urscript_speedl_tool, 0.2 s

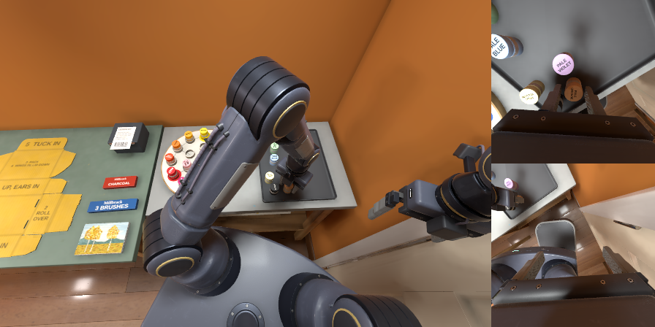R 320 416 114, 0 100 0, 93 0 -38, 110. L 158 688 330, -1 100 0, 76 0 -65, 44. Base. Head 22 58. Camera 730, 0 85 53, 100 0 0

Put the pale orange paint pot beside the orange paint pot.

speedl(in_tool([0.000, 0.000, 0.000, 0.00, 0.00, 0.00]), a=5) # right
rq_move(0) # right
speedl(in_tool([0.003, 0.000, 0.027, 0.00, 0.00, 0.00]), a=5) # left
rq_move(203) # left
set_base([0.000, 0.000, 0.00])
set_head([0.00, 0.00])
